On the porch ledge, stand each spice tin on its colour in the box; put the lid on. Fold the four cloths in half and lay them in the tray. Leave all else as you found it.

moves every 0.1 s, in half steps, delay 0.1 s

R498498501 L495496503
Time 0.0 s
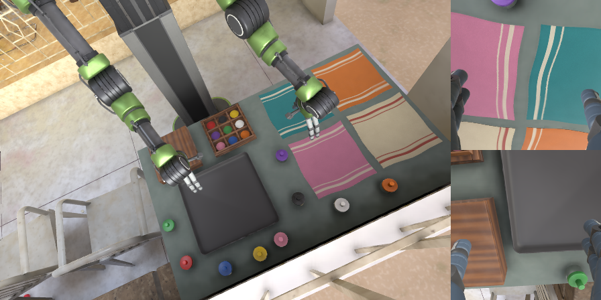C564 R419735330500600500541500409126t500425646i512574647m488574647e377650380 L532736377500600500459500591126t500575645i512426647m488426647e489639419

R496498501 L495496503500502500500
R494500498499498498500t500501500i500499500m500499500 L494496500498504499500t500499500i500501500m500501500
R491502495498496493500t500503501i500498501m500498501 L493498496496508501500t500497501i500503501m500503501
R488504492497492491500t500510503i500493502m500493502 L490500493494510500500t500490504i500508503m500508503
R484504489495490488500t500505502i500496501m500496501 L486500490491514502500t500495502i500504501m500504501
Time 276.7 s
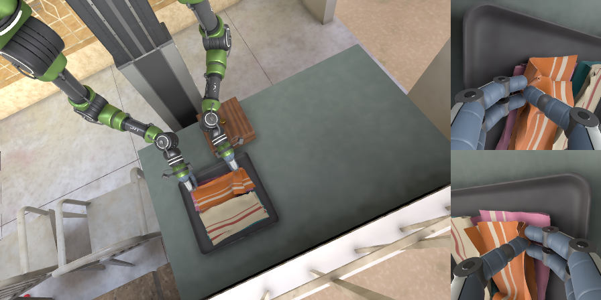C564 R414760322517591462468542585000t500494642i512507644m488507645e323694394 L459760340518591462544458421000t500506642i512493645m488493644e453694458

Rt500501499i500499500m500499499 Lt500499499i500501499m500501499
Rt500490502i500508502m500509501 Lt500510503i500492501m500491502
Rt500486503i500512502m500512502 Lt500514504i500488502m500488503
Rt500486503i500512502m500512502 Lt500514504i500489502m500488502
Rt500493502i500507501m500507501 Lt500508502m500493501
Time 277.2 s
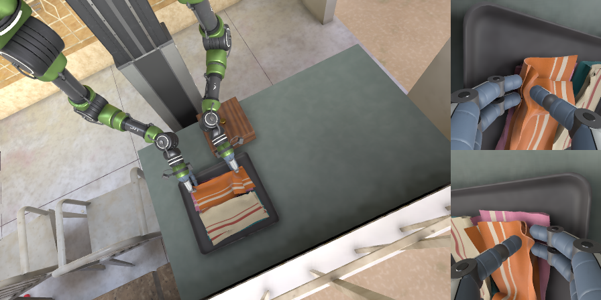C564 R414760322517591462468542585014t500484644i512515646m488515646e323694394 L459760340518591462544458421014t500516645i512485646m488485646e453694458

Ri500502500m500503500 Lt500503500m500497500
Li500499500
hold
R499498502502500501500 L499498502502500501500
R497496503506500502500 L499496504506500502500
R496494505508498502500 L498494506507500504500
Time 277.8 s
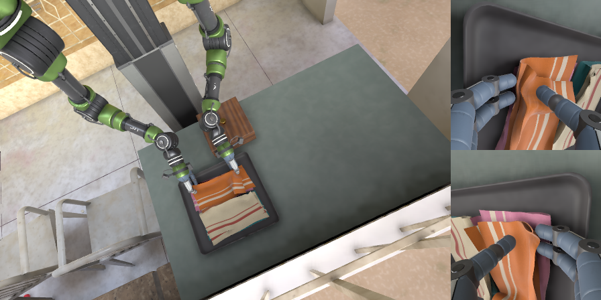C564 R414760322517591462468542585023t500480646i512519646m488520646e323694394 L459760340518591462544458421023t500521645i512481646m488480646e453694458

R496492507511500505500 L498494506511500505500
R496490507513500506500 L498492508515500507500
R495490509517500507500 L497492510517500507500
R495490509519500508500 L495490511518500510500
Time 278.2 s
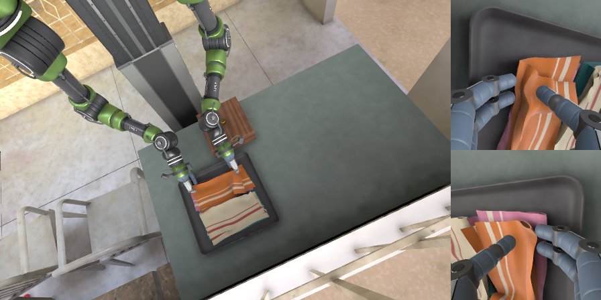C564 R413759323515593467467537587023t500480646i512519646m488520646e324694395 L458759341516593467545463419023t500521645i512481646m488480646e452694457

R497490511519500508500 L495490511518500510500
R496492513518500510500 L494492513518500510500
R494492513518500510500 L494492513519500508500
R493494515518500510500 L492494514519500508500
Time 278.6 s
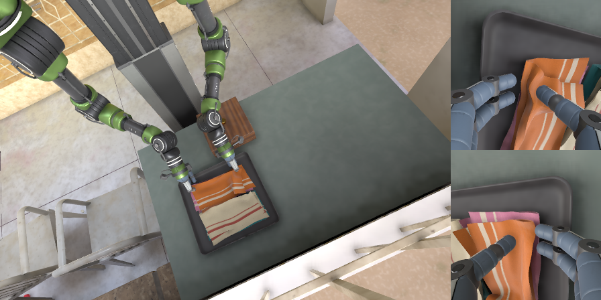C564 R412758325511596476466527590023t500480646i512519646m488520646e325695395 L458758343511596476547474416023t500521645i512481646m488480646e451694456

R492494514521500508500 L492494514519500508500
R493494515521500508500 L492494514520500510500
R493492515519500508500 L493492515520500510500
R494490513518500510500 L493490515518500510500
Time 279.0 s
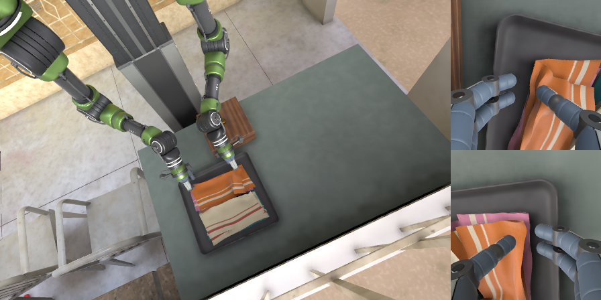C564 R411757327507599486465515592023t500480646i512519646m488520646e327695395 L456757345507599486548484414023t500521645i512481646m488480646e450695454

R495480511514498508500 L495482511515500507500
R496468507513498506500 L496468507511500505500
R498458506 L498458506510500503500
R499452504508500502500 L499452504508500502500
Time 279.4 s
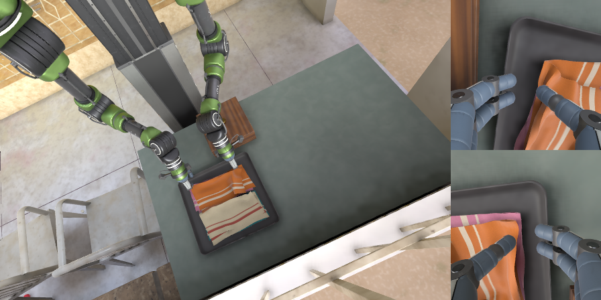C564 R410755329502600495464506593023t500480646i512519646m488520646e330696394 L456755347502600495548494413023t500521645i512481646m488480646e450695452

R499452502 L499452502506500502500
R499458502505500504500 L499458502505500504500
R500466500 L499466502
R500472500 L500472500
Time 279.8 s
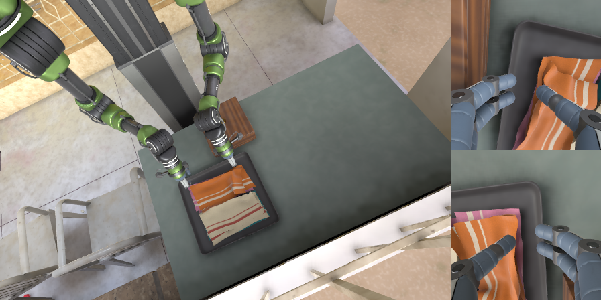C564 R410748329501600498464502593023t500480646i512519646m488520646e331696394 L455748348501600498548498413023t500521645i512481646m488480646e449696450

R500482500502500501500 L498482499502500501500
hold
L499494502
R498498501
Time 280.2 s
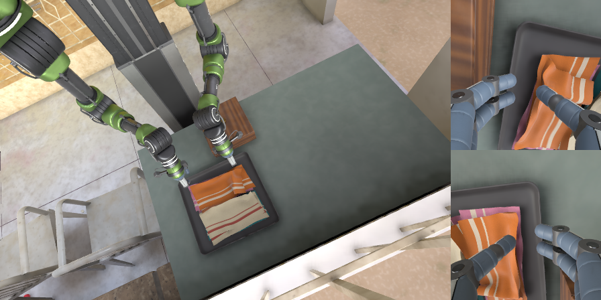C564 R410744329500600500464500593023t500480646i512519646m488520646e332696393 L455744348500600500549500413023t500521645i512481646m488480646e449696449

L499498502
hold
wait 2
Lt500496501i500501501m500501501
Lt500484502i500504503m500504503
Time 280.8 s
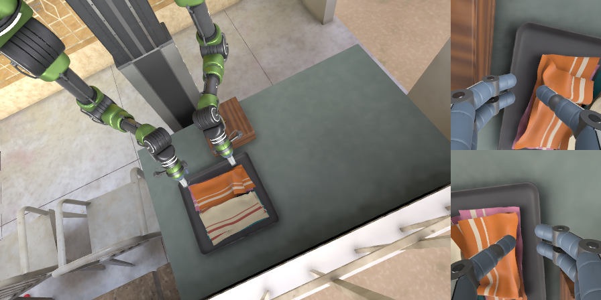C564 R410744329500600500464500593023t500480646i512519646m488520646e332696393 L455744348500600500548500413023t500521645i512481646m488480646e449696449

Lt500464498i500504507m500507506
Lt500449487i500509507m500509507
Lt500457484i500509505m500508505
Lt500473486i500508502
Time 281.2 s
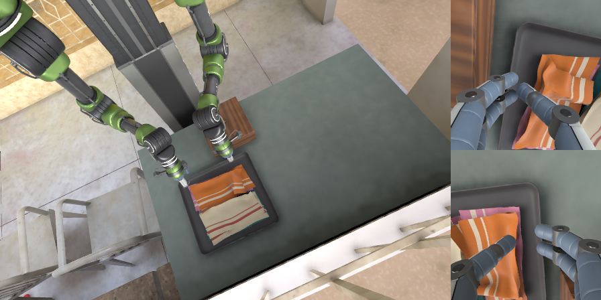C564 R410744329500600500464500593023t500480646i512519646m488520646e332696393 L455744348500600500548500413000t500489645i512483654m488484653e449696449

Lt500481488
Lt500488492i500509498m500506499
Lt500493494i500518491m500516491
Lt500506499i500515474m500515475
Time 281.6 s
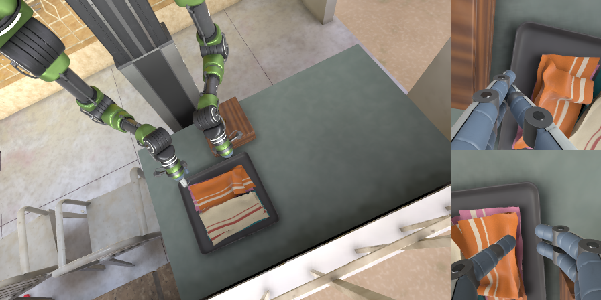C564 R410744329500600500464500593023t500480646i512519646m488520646e332696393 L455744348500600500548500413000t500481644i512479657m488479657e449696449

Lt500516500i500513459m500510459
Lt500518501i500504458m500505462
Lt500516503i500500472m500500472
Lt500517508i500499483m500500482
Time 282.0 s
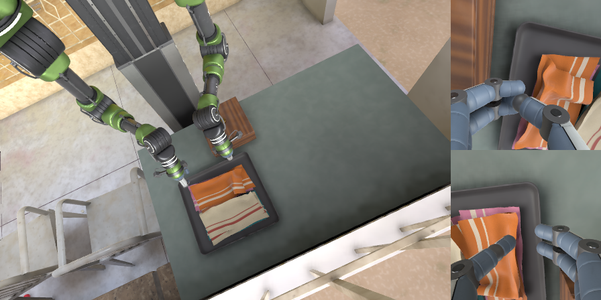C564 R410744329500600500464500593023t500480646i512519646m488520646e332696393 L455744348500600500548500413000t500479634i512490626m488488628e449696449

Lt500518511i500500488m500501487
Lt500520514i500500489
L501500496t500522516m500502490
L503502490496498499500t500523517m500502491
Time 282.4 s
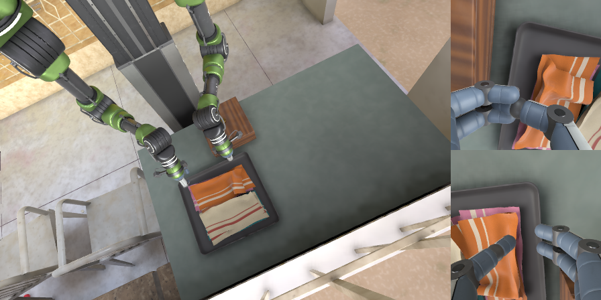C564 R410744329500600500464500593023t500480646i512519646m488520646e332696393 L455744348500600500548500413000t500475625i512485618m488484619e449696449

L509504478494498498500t500526519i500500492m500501491
L513506464491496495500t500524518i500500492
L516506453487496494500m500500491
L519508445485494493500t500523518
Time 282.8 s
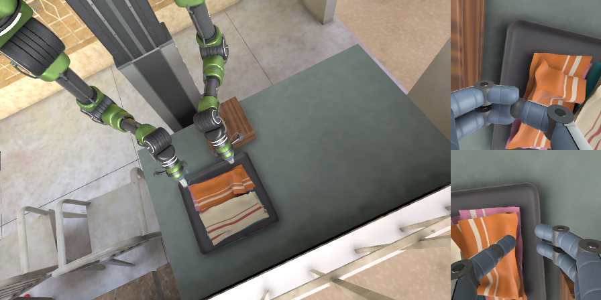C564 R410744329500600500464500593023t500480646i512519646m488520646e332696393 L457745344501600497550497413000t500475624i512485617m488484618e449696447

L522508442483494493500t500524518i500499492m500499492
L522510440483492493500
L522510440483492493500i500499492m500499492
L520510439483494495500t500525519
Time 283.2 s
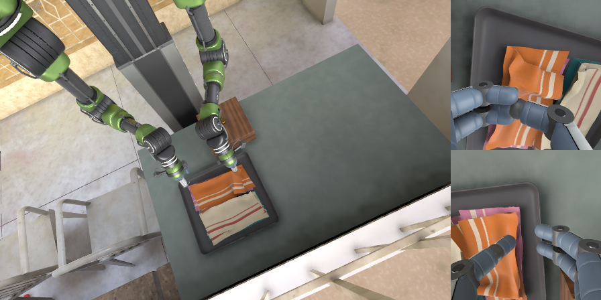C564 R410744329500600500464500593023t500480646i512519646m488520646e332696393 L460746334505599489552488416000t500474623i512484616m488483617e449697442

L520510441485494495500t500526519i500499493m500499493
L519510443485494493500
L517508449487494494500i500498493
L514506460489496495500t500527520
